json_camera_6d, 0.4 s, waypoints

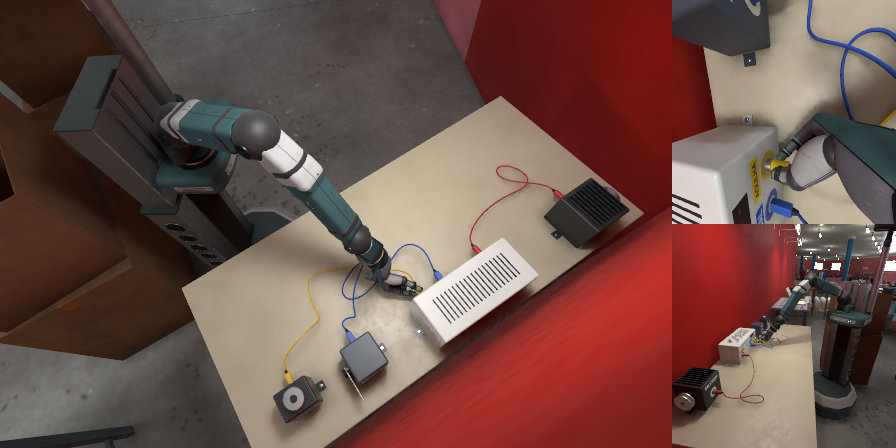R 220 185 991, 93 36 -3, -18 55 82, 1, tips 12 36 124, 15 59 126, 7 45 63. Base. Camera 1844, -10 -43 -90
{"arm": {"position": [0.220, 0.185, 0.991], "rotation": [-0.306, 0.758, -0.577, -0.184, 0.547, 0.817], "gripper": 0.001, "thumb": [0.012, 0.036, 0.124], "index": [0.015, 0.059, 0.126], "middle": [0.007, 0.045, 0.063]}, "base": [0.000, 0.000, 0.000]}

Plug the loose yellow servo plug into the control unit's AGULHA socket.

{"arm": {"position": [0.220, 0.181, 0.992], "rotation": [-0.306, 0.758, -0.577, -0.174, 0.551, 0.816], "gripper": 0.001, "thumb": [0.018, 0.063, 0.113], "index": [0.022, 0.031, 0.113], "middle": [0.007, 0.045, 0.063]}, "base": [0.000, 0.000, -0.001]}
